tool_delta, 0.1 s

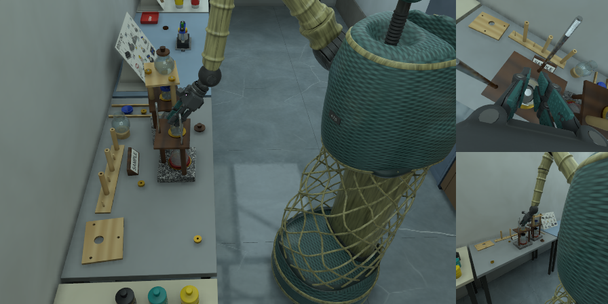R -189 963 1190, -61 77 -19, -31 0 95, 18. Base. Camera 1972, 2 69 72, 100 -2 0

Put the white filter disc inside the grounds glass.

R520501481501500499500 B500500500
